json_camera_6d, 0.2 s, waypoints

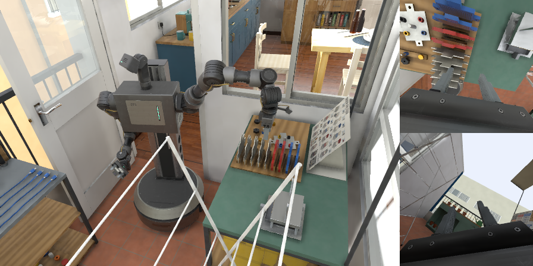R -500 233 1675, 3 4 -100, -66 -75 -5, 50. L 325 1 1356, 6 81 59, -37 57 -74, 58. Base. Camera 1862, -6 -80 -59
{"right": {"position": [-0.500, 0.233, 1.675], "rotation": [0.754, -0.657, -0.004, -0.656, -0.752, -0.054], "gripper": 0.050}, "left": {"position": [0.325, 0.001, 1.356], "rotation": [0.926, 0.174, -0.334, -0.372, 0.567, -0.735], "gripper": 0.058}, "base": [0.000, 0.000, 0.000]}

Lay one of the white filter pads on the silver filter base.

{"right": {"position": [-0.500, 0.234, 1.675], "rotation": [0.754, -0.657, -0.005, -0.656, -0.752, -0.055], "gripper": 0.050}, "left": {"position": [0.349, 0.000, 1.400], "rotation": [0.927, 0.174, -0.334, -0.371, 0.572, -0.732], "gripper": 0.058}, "base": [0.000, 0.000, 0.000]}
